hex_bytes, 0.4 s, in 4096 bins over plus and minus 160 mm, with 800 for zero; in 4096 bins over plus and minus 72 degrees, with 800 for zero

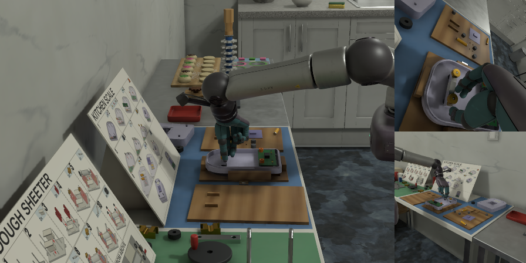R 66 585 1504, 2 100 -2, 32 1 95, 25, tips 15 27 124, 21 70 126, 7 65 125, -10 40 66, -22 39 60. Base. Camera 641, -1 33 94, 100 2 0

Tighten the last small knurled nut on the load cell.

7FC8038078027F62D1C3F8008008008027DF7F88008008008008008008008008007FB7FE7FF
